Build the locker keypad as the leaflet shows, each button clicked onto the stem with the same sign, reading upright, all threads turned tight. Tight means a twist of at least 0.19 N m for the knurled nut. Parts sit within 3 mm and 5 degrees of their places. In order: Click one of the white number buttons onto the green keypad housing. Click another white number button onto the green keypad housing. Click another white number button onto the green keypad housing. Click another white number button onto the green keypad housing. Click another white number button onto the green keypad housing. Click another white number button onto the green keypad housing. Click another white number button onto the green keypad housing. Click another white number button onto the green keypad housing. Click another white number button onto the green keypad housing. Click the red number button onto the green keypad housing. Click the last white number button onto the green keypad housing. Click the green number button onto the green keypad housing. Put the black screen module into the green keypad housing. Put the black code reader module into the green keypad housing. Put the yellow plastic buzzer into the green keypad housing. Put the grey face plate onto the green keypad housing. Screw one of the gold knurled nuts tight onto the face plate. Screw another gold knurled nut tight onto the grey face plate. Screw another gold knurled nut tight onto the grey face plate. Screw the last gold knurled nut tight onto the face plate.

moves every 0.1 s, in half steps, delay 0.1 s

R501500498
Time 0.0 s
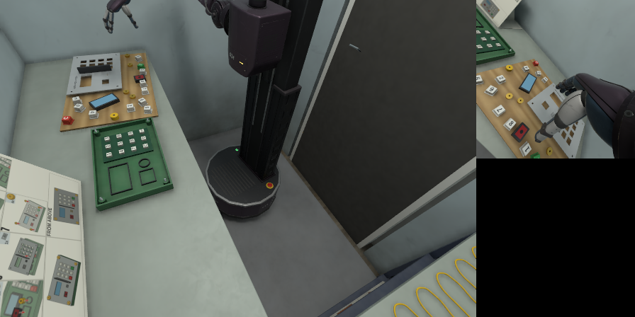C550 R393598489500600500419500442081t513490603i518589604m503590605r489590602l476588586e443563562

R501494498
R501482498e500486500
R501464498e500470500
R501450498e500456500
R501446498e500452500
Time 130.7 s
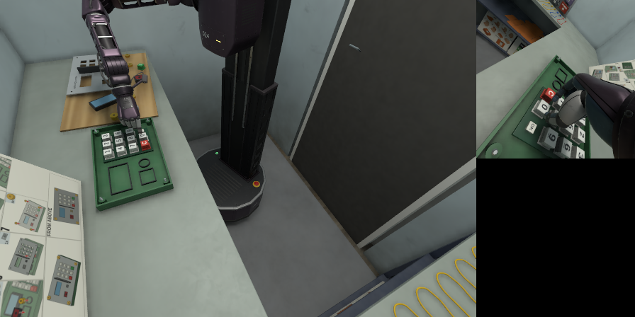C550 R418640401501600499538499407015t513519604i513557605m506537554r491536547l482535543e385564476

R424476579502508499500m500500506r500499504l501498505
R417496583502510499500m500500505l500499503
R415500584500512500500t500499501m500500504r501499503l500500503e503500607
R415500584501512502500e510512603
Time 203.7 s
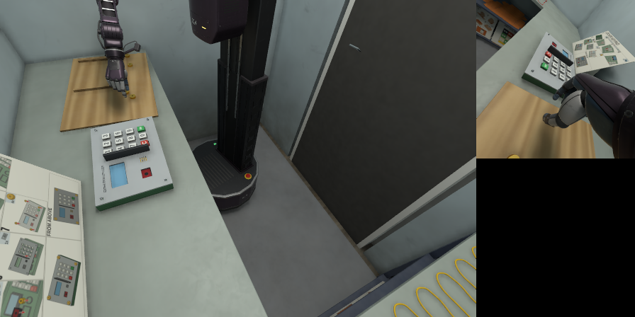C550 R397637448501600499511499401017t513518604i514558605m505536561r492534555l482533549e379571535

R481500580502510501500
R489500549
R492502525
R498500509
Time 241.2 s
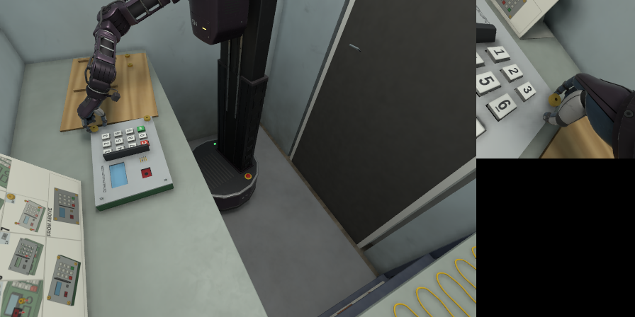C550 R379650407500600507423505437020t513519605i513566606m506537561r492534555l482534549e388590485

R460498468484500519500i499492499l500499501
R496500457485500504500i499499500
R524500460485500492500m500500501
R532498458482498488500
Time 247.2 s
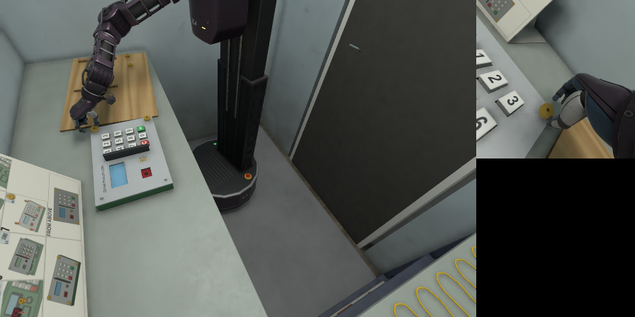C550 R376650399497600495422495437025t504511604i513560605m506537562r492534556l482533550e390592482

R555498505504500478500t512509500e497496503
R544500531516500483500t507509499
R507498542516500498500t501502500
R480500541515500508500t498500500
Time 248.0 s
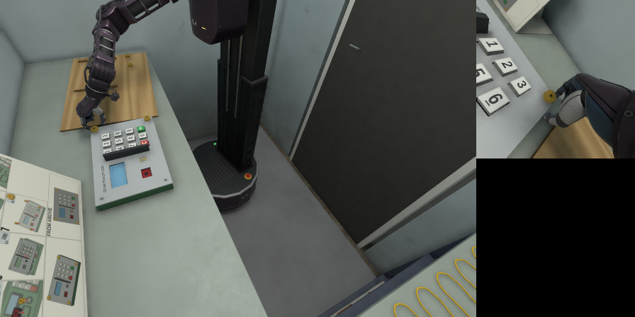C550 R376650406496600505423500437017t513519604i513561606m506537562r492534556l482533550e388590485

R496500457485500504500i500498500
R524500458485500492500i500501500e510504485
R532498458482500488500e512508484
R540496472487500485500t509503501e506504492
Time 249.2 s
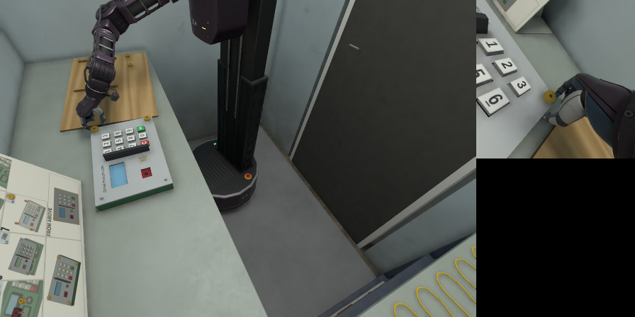C550 R376650406497600506422501437018t513519605i513561606m506537562r492534556l482533550e388589485

R496500457483500505500i500498500
R524500460483500492500
R532498458482500488500i500501500e511506487
R538498473488500487500t508503500
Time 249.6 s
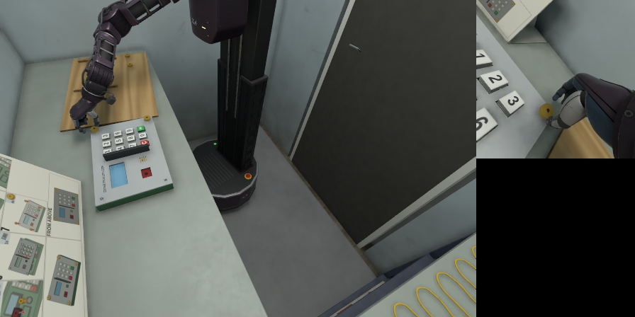C550 R376650399497600495422495437024t504511604i513559605m506537562r492534556l482533550e390591482

R551498504505500482500t512509500
R540500532516500483500t508509499
R509500539515500496500t501502500
R482500538514500506500t498500500
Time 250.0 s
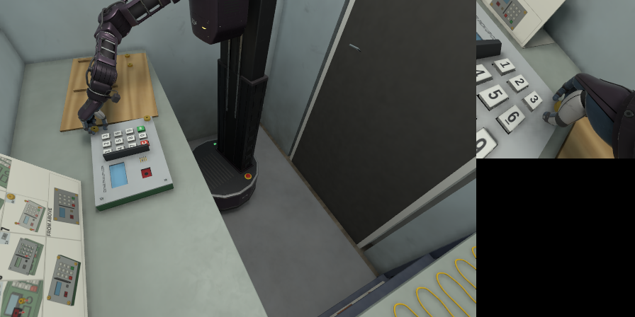C550 R383650402506600500423504437016t515520604i513560605m506537562r492534556l482533550e389591483

R475500538516500512500i499500500
R467500530510500514500
R456500498497500519500t499499500i498490499e501496496
R465498470488500516500i500492499e508498483
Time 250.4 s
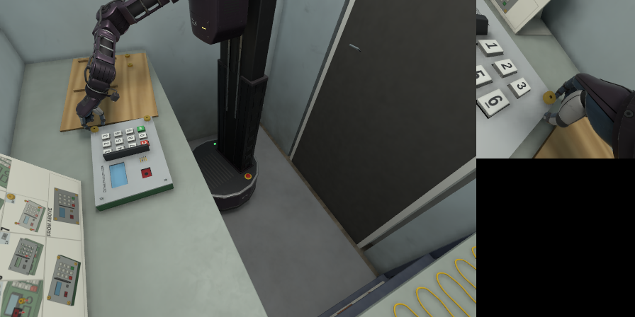C550 R376650406497600505423500437017t513519604i512561605m506537562r492534556l482533550e388590485

R498498461487500504500i500498500
R523500464486500494500i500501500
R529498463483500490500
R533498476490500486500t506504500i500501500
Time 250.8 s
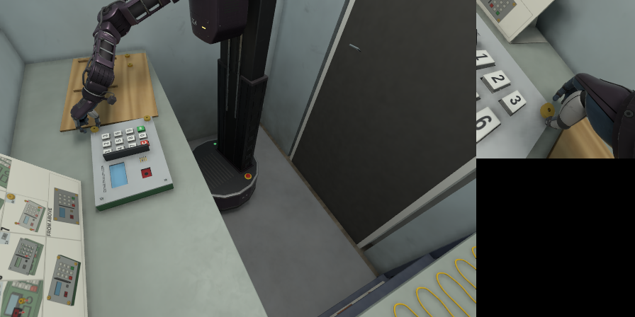C550 R376650400497600497422495437022t506514604i512559605m506537562r492534556l482533550e390590483

R547498506503500481500t510508500
R539500529515500486500
R508500537516500498500t501502500
R483498536515500508500t499500500
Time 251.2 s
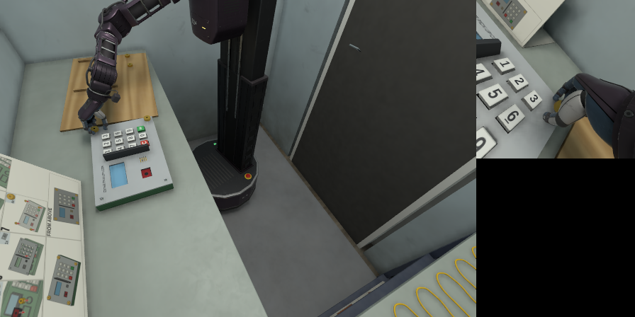C550 R383650402506600500423504437017t514519604i513561605m506537562r492534556l482533550e389591483

R475500538515500510500t498499500e487484512
R475500528509502510500
R476502503495504505500i496494499
R482504488488504503500i496489499
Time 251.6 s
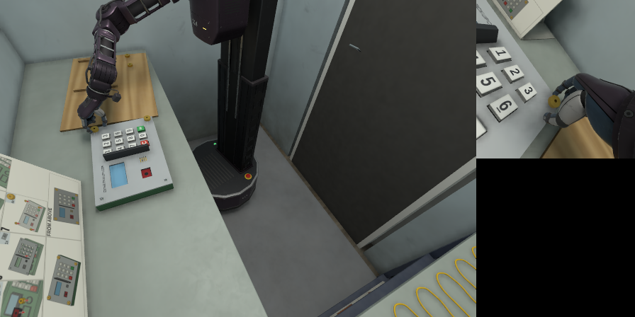C550 R379650404500600504423503437020t513519604i513565606m506537562r492534556l482533550e388589484

R499500482i499491499
hold
Ri500499500
hold
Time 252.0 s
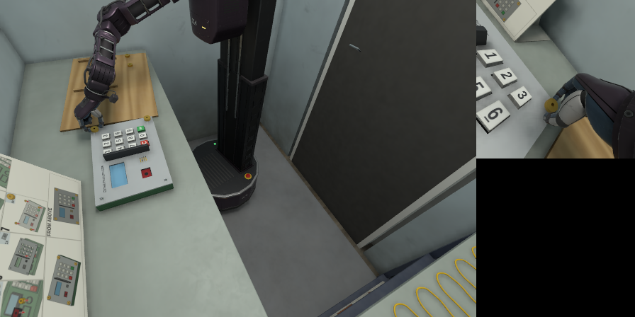C550 R379650402500600500422500437016t513518604i512558605m506537562r492534556l482533550e389590483

Ri500501500
Ri500501500
Rt500504500i500495500
Ri500495500
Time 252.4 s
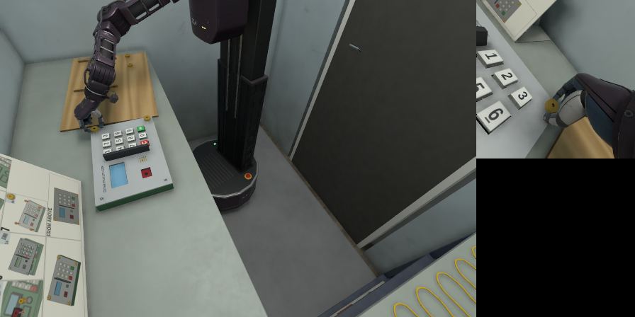C550 R379650402500600500422500437016t513519604i512558605m506537562r492534556l482533550e389590483

Rt500504500
Rt500504500i501500500
Rt500504500i500501500
Rt500500499i501497499
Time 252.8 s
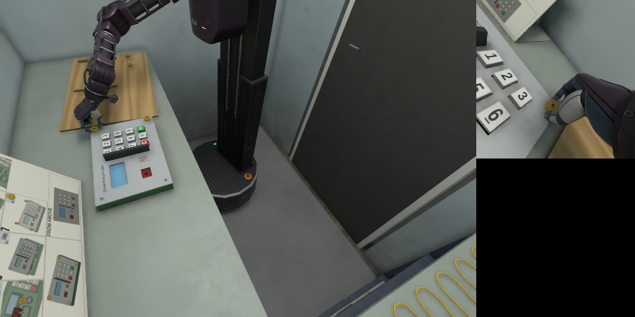C550 R379650402500600500422500437012t513523604i513557606m506537562r492534556l482533550e389590483

Rt501516495i503479493m500500499r500500498l500500499
Rt504531485i507464482m500500497l501500498
R502500499500502500500t506541476i509458472r500500497
R504498501500514500500i509460473m500500497l501500498
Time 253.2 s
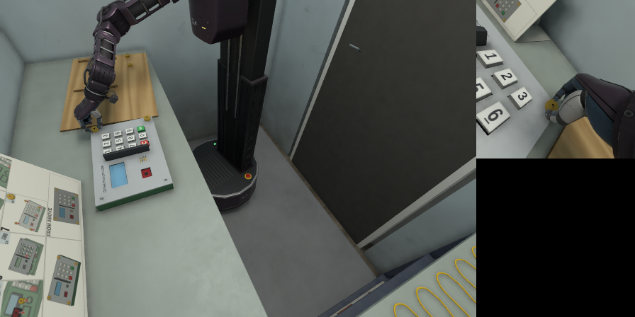C550 R379650402500600500422500437008t513525604i513554605m506537560r492534554l482533548e389590483

R504498499500526500500i509460473m500500497r500500498l501500498
R502498499500530500500i509459473r500500498
R500498500500528500500m500500497r500500498l500500498
R500498500500524500500
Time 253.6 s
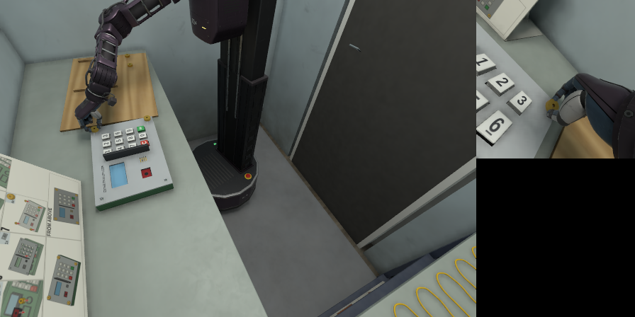C550 R379650402500600500413500452007t509526603i513555605m506537557r492534551l483533546e391591480

R500498500501520502500t511539476m500500498r500500498l500500498
R501498502501512502500m500500498r500500498
hold
Rm500500498r500501498l500501499
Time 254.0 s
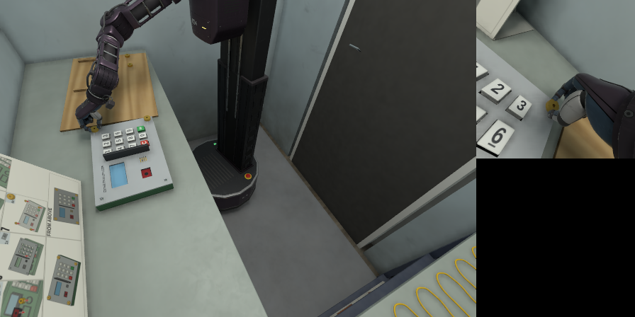C550 R379650402500600500409500460007t508526603i514555605m506537554r492534548l482533544e393592478

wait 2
R501498502500508500500t513539475i509459473m500501499r500501499l500501499e500492494
R501498502500514500500e503488487
R501498502500518500500
R501498502500518500500e504490484
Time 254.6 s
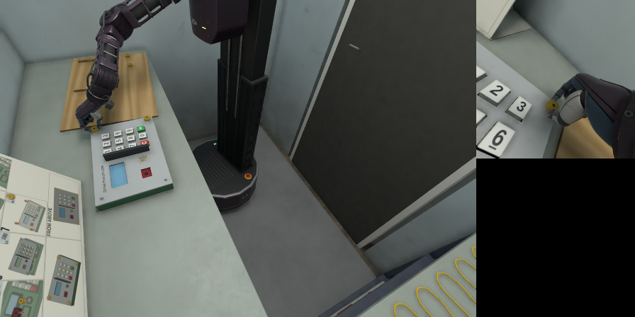C550 R379650402500600500407500464008t508526603i514555605m506538553r492535547l482535543e393591477

R501498502500520500500t514539475r499501499
R501498502500520500500e505488482
R501498502500520500500
R501498502500520500500t515540475i509459474e507488481
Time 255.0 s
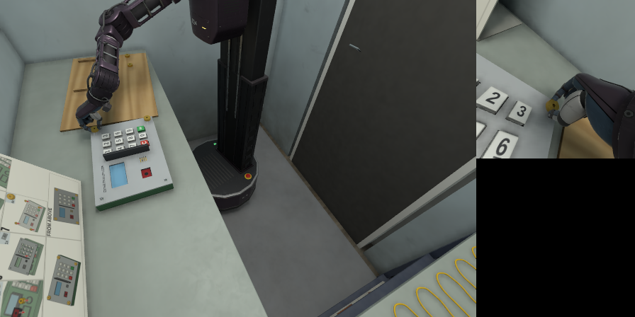C550 R379650402500600500403500476008t508526603i514555605m506538552r491536547l482535543e394589473

R501498502502518499500e507482479
R501498502502518499500e506478478
R501498502500520500500t516540474e508478475
R501498502500520500500e508478477
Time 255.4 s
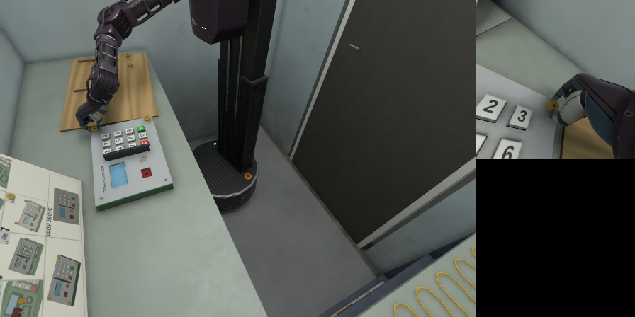C550 R379650402500600500401500487008t508526603i514555605m506538552r491536547l482535543e396586470

R502498501500520500500e510478476
R501498502500518500500
R501498502500514500500t517540473i509460474e508488485
hold
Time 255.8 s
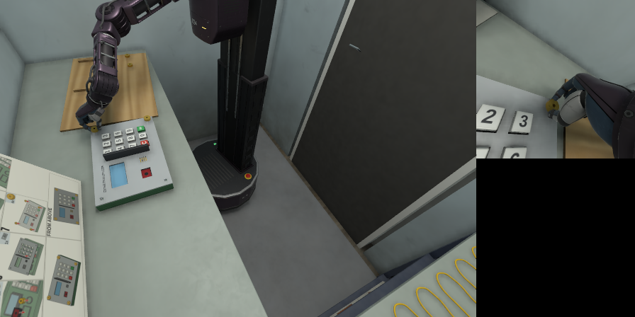C550 R379650402500600500400500499008t508526603i514555605m506538552r491536547l482535543e397583466

hold
hold
R502496501t515534482i505467482
Rt506512497i501488497e501492496
R504494499t500499500i500501500
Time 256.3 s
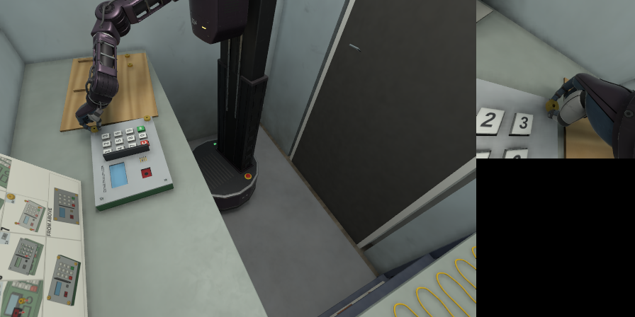C550 R379650402500600500400500500008t508525603i515555605m506538552r491536547l482535543e397582466

R504488499500500500500t500497500i499504500e498480492
R502466501t500496500i499505500e489460497
R496442507500494500500t504491500i499508500m500499504r500499503l500500502e476432505
R468434528500478500500t504493500i499506500m500498506l500499503e453418534
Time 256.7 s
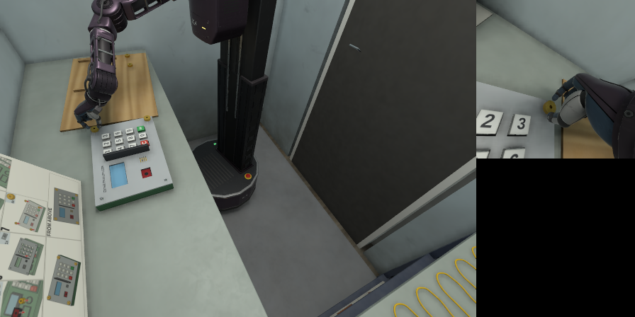C550 R379645402500600499400500499016t508521604i514561605m506538553r491536547l482535543e395574465

R437444551502460499500t504496501i499501500m499499507r500498506l501498505
R414466572502446499500m499500505l500499503
R409484577500442500500m500500504r500500503
R426496564500450500500r500500502l500500501
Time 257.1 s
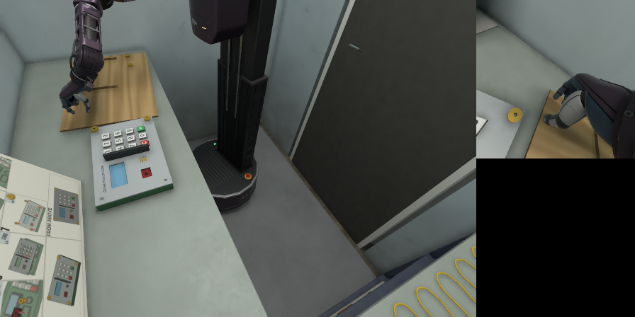C550 R364637414500600500405500468020t512516604i513562605m505537561r491534553l482533547e382564483

R448498544500464500500l501499502
R475498522500480500500t501500500m500500501r500500502
Rl500500501
Rl500500501
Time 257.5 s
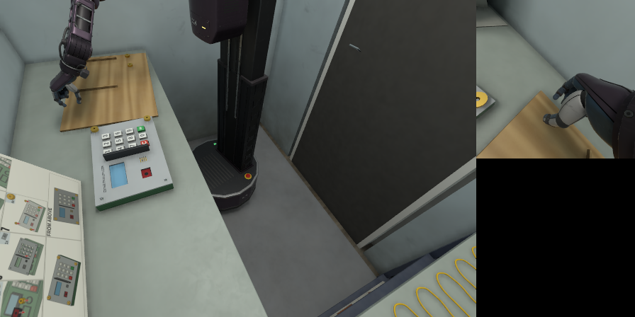C550 R357637420500600500412500452020t512516605i513562605m506536562r491534555l482532549e379563492

hold
hold
B498499497
B492497486
B484495471
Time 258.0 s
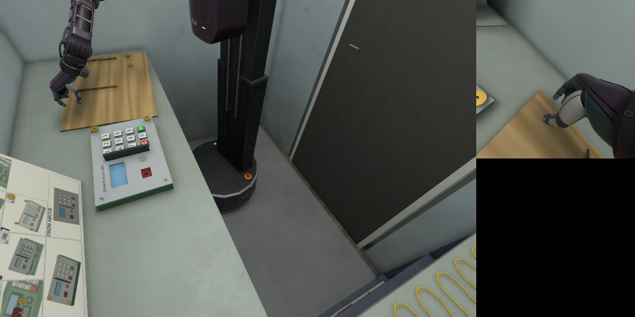C550 R356637422500600500411500454020t513516605i513562605m505536562r491534555l482532550e379563495

B475492456
B467490444
B460488434
B457488428
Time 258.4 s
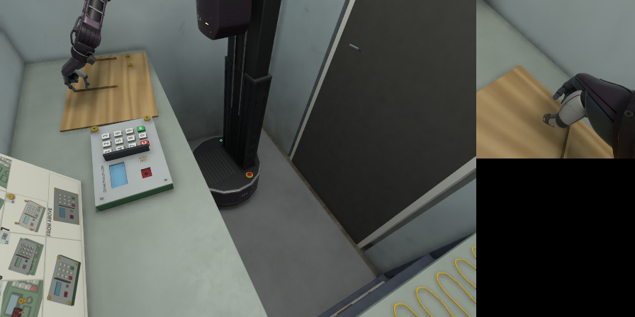C550 R354637455500600500405500467020t513516605i513562605m505536562r491534555l482532550e388563523

R503500497 B455487423
B455488423
B457488427
B462489435
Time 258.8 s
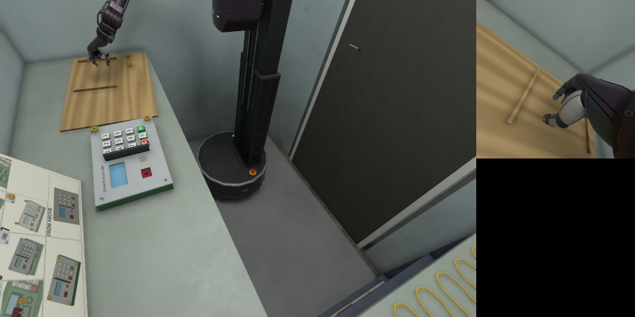C550 R360637501500600500401500488020t513516605i513562605m505536562r491534555l482532550e407563560

B467490444
B475492457
B484495471
B493498487
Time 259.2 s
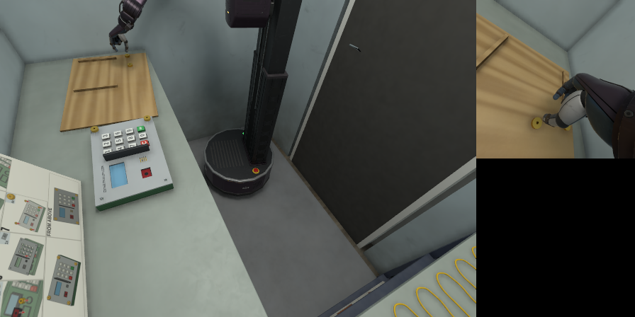C550 R369637528499600500400499502020t513516605i513562605m505536562r491534555l482532550e423563580

hold
hold
hold
hold
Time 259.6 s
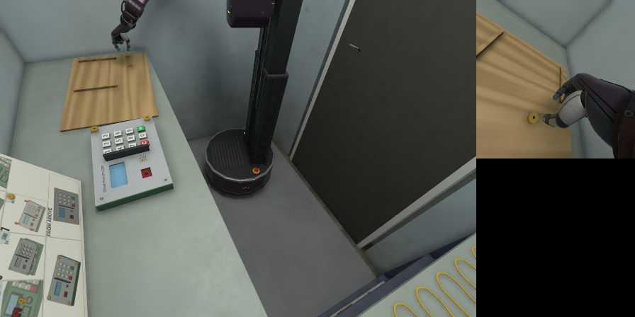C550 R368637528500600500400500502020t513516605i513562605m505536562r491534555l482532550e424563581

hold
hold
hold
R506520498t500499500i500502500
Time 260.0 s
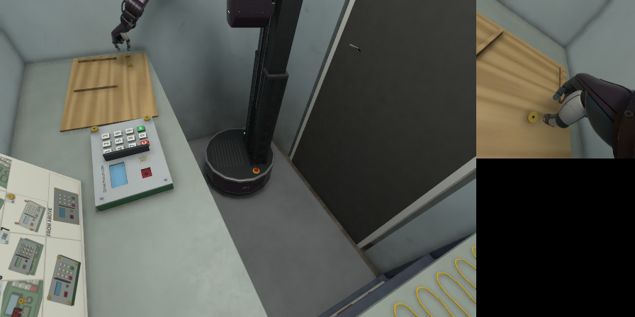C550 R368637528500600500400500502020t513516605i513562605m505536562r491534555l482532550e424563581

R509542502
R511568503
R511576503t500499500
R511572501
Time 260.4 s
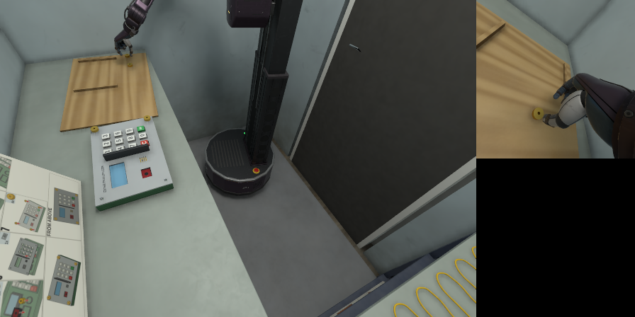C550 R370648529500600500400500502022t513516605i513564605m505536562r491534555l482532550e424571579

R506556498e504532486
R504536499
R502522499
R502510499
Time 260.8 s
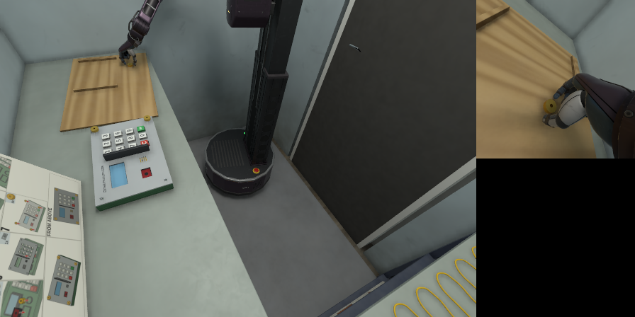C550 R370656529500600500400500502022t513515605i513564605m505536562r491534555l482532550e424575577

hold
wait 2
Rt500505500i500495500
hold
Rt500505500
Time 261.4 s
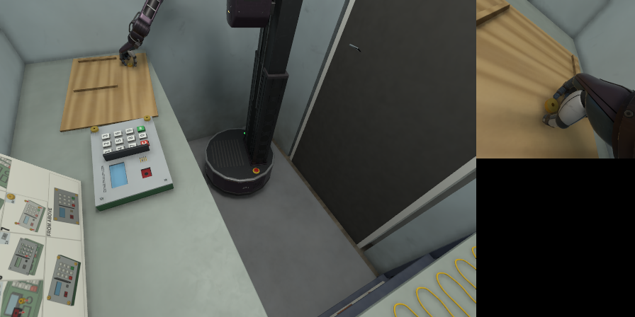C550 R370657529500600500400500502019t513517605i513562605m505536562r491534555l482532550e425576577

Rt500505500i500496500
Rt500504500i500496500
Rt500504500i500496500
Rt500501500i500499500
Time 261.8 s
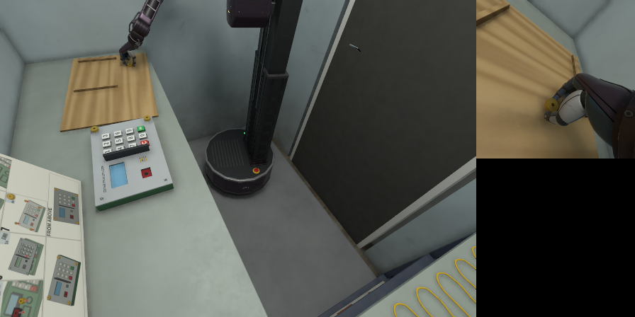C550 R370657529500600500400500502012t513522605i513558605m505536562r491534555l482532550e425576577

Rt500505499i500495499m500500499r500500499l500501499
R501484498i501494498m500500497r500500497l501501498
R501460498t501507498i501493498
R500430494m500500497l501500498
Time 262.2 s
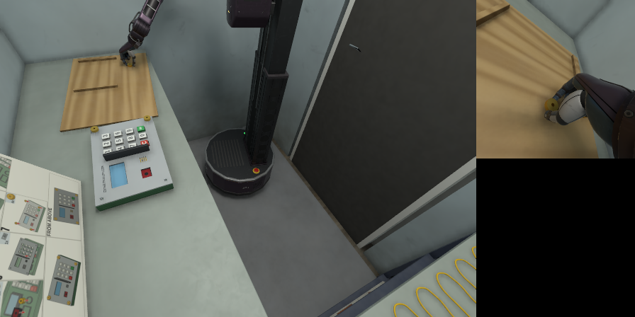C550 R370657529500600500400500502011t513523605i513557605m506536561r491534554l482533549e425576577

R501404487500496500500t500507498m500500497r500500498l500500498e494434516
R496406462500488500500r500500498
R486432427500478500500m500500498l500501498
R483468409501476498500
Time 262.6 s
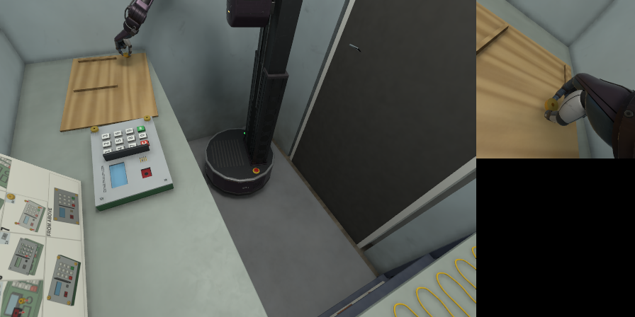C550 R370640525500600500400500497010t513523604i513556605m506536557r491534551l482533546e423564577

R484488419502478499500m500501499r500501499
R491496446500486500500
R497498476
hold
